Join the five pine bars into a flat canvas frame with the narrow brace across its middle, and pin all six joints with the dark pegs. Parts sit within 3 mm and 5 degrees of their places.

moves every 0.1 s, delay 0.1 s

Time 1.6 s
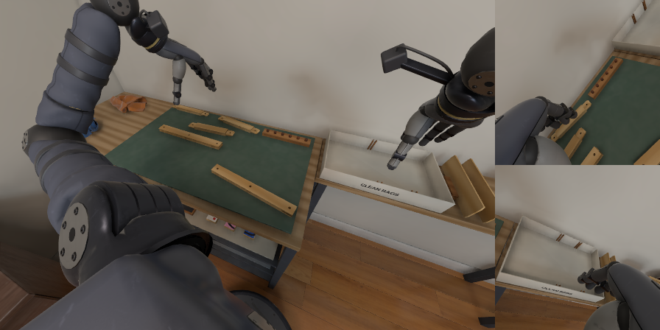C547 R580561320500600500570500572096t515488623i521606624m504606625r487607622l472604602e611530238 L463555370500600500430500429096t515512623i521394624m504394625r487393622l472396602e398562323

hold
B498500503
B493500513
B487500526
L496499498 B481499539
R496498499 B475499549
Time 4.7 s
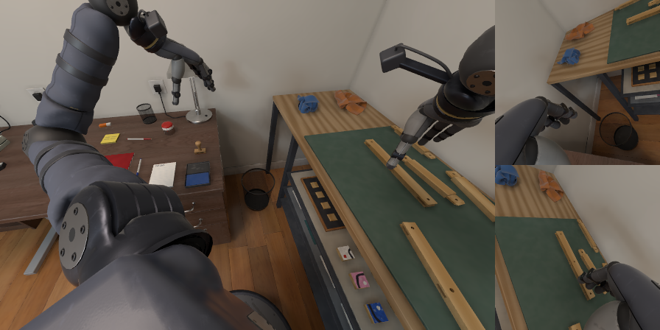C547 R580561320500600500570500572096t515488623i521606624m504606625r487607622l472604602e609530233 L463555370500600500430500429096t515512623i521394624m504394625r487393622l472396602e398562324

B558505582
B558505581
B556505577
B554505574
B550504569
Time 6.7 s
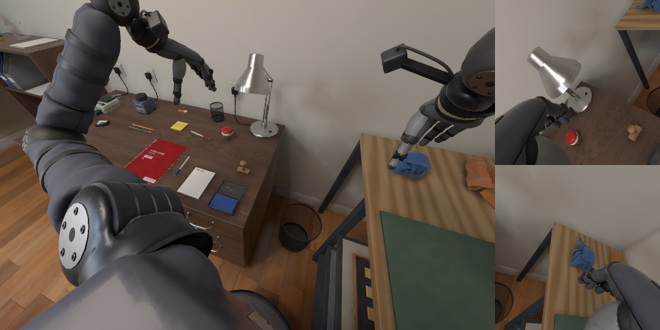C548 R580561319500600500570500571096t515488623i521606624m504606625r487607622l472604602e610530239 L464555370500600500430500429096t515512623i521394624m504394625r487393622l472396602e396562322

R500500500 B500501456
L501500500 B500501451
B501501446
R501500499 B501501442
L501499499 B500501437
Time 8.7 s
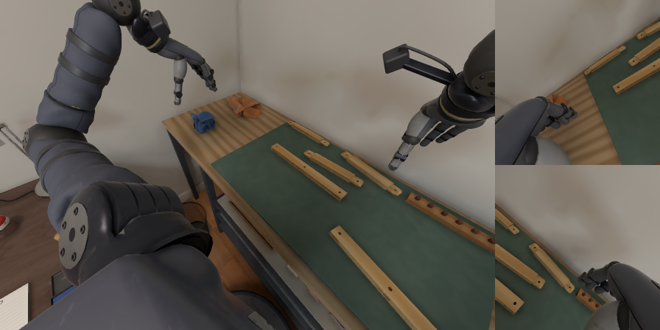C547 R581561319500600500570500572096t515488623i521606624m504606625r487607622l472604602e610530241 L464555370500600500430500429096t515512623i521394624m504394625r487393622l472396602e395561320

B502502419
B502502421
B501502424
B501502427
B501503431
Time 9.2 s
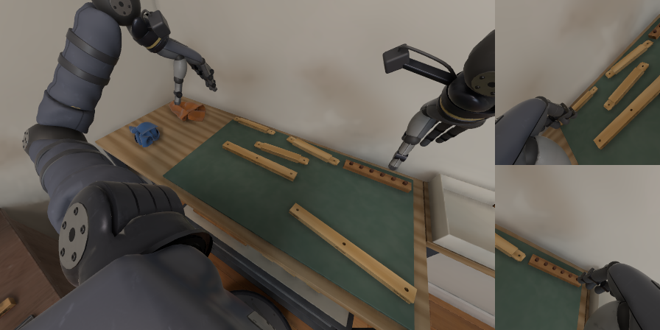C548 R581562319500600500570500572096t515488623i521606624m504606625r487607622l472604602e610530241 L464555370500600500430500429096t515512623i521394624m504394625r487393622l472396602e395561320

B501503434
R499500500 B501503437
B501503442
L499500500 B501503446
B500503451
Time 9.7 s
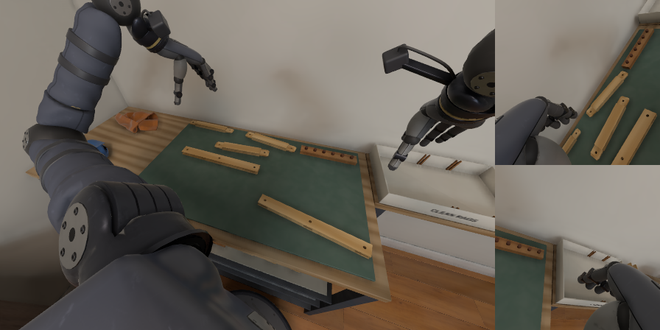C547 R581562319500600500570500572096t515488623i521606624m504606625r487607622l472604602e610530240 L464555370500600500430500429096t515512623i521394624m504394625r487393622l472396602e396561321

B500503456
B500503462
B500503467
R499500501 L499500500 B500503471
B500503477
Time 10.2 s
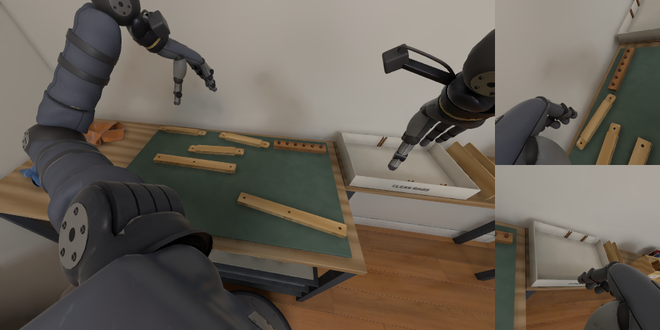C547 R581561319500600500570500572096t515488623i521606624m504606625r487607622l472604602e611530238 L464555371500600500430500429096t515512623i521394624m504394625r487393622l472396602e398561323

B500503483
L499500499 B500503489
B499503495
hold
hold
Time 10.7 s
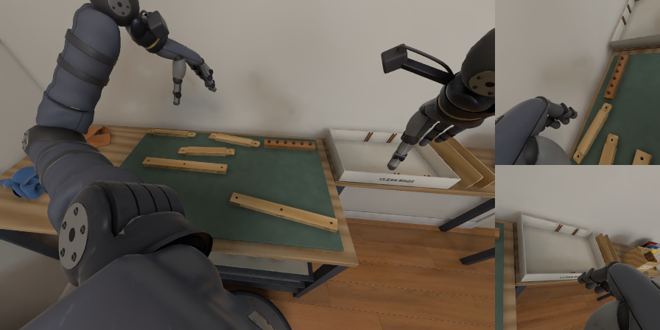C548 R580562319500600500570500572096t515488623i521606624m504606625r487607622l472604602e611530238 L463555370500600500430500429096t515512623i521394624m504394625r487393622l472396602e397562323

hold
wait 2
R500500500
hold
hold
B500500500
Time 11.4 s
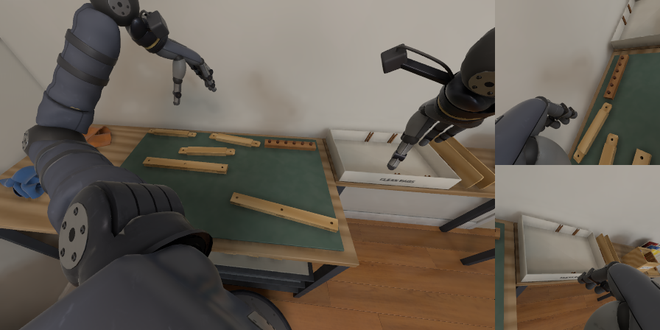C547 R580561320500600500570500572096t515488623i521606624m504606625r487607622l472604602e611530238 L464555370500600500430500429096t515512623i521394624m504394625r487393622l472396602e398562323

Lr500504501
Li501500500m501500500r500524499l501512505
Li502500500m502500500r501558481l505543504
Lr502560455l507563481
Li502500500r502539451l505551456
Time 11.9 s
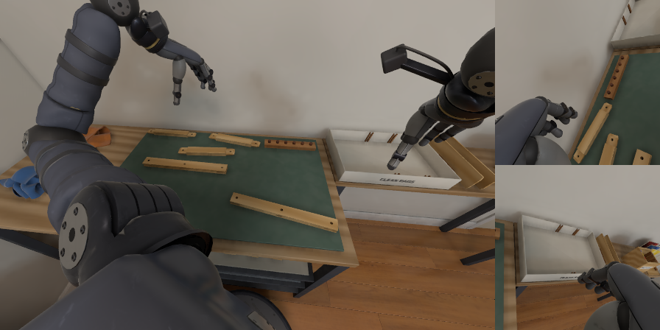C547 R580562320500600500570500572096t515488623i521606624m504606625r487607622l472604602e611530238 L463555370500600500430500429096t515512623i522395624m505394625r487422620l473412608e398562323

Ll503523458
Lr501501488
Ll500498493
Lr501500498l500499496
Rr500497501 Lr500499496l500499496
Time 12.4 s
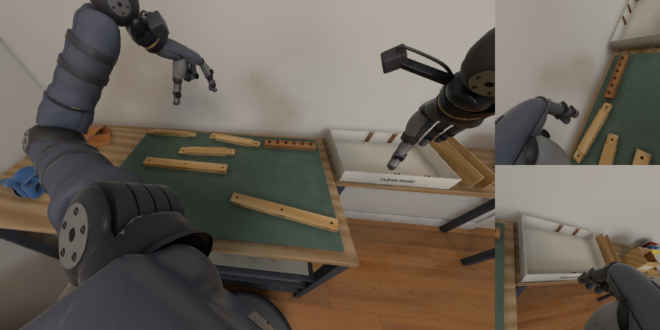C547 R580562320500600500570500572096t515488623i521606624m504606625r487607622l472604602e611530238 L464555370500600500430500429096t515512623i524395624m506394625r490461570l479462563e398562323

Ri501500500m501500500r500476499l501488505
Ri502500500m502500500r501442481l504457504
Rr502440455l507437481 Lr500500499
Ri502500500r503461449l506450456
Rr502489464l503477458
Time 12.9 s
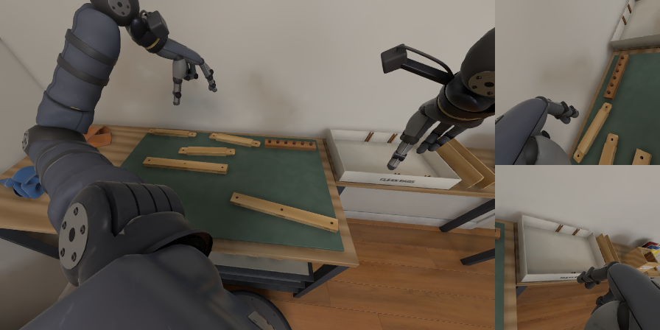C547 R580562320500600500570500572096t515488623i522605624m505606625r487563614l474575609e611530238 L464555370500600500430500429096t515512623i524395624m506394625r490460567l478461559e398562323

Rl500498475
Rl500500494
Rr500500498l501500498
R498501500500500502500l501500498
R494503501501500505500l500501497
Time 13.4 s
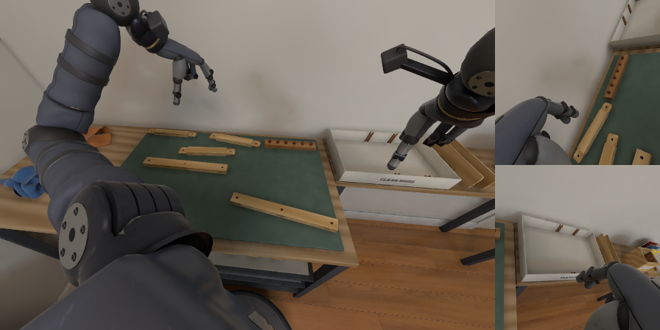C547 R580562320500600500570500572096t515488623i524605624m506606625r490540567l479538562e611530238 L464555370500600500430500429096t515512623i524395624m506394625r490460566l478461559e398562323

R490505501502501509500l500501498e502503498
R485507501503501513500e504504496
R479508501503502518500e505507496
R474509501504503523500e505509496
R470507501504504528500e507511493
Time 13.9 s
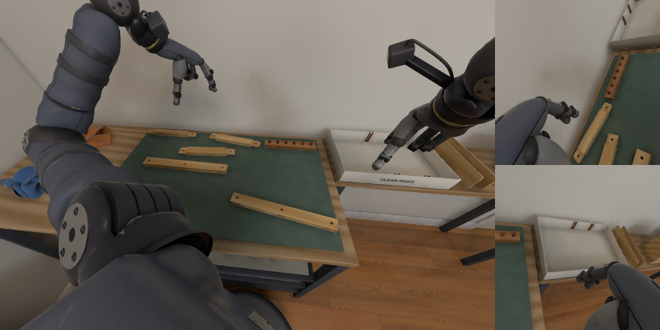C547 R573565320480598504570512570096t515488623i524605624m506606625r490540566l479539560e612533237 L464556370500600500430500429096t515512623i524395624m506394625r490460566l478461559e398562323

R465503500503506533500e508514492
R462497499501508537500e508513491
R461491497500510542500e508514490
R462484497497513546500e509518489
R466475496494515550500e509521488
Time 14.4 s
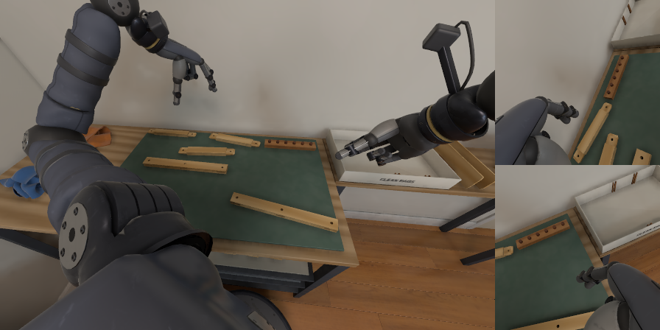C547 R551563321427566514558551563096t515488623i524605624m506606625r490540566l479539560e616539233 L464555370500600500430500429096t515512623i524395624m506394625r490460566l478461559e398562323

R472467497491516554500e509520486
R481461498487517557500e508521486
R494456500483518559500e508522484
R507453502480518561500e508521483
R521454503479517562500e507521481
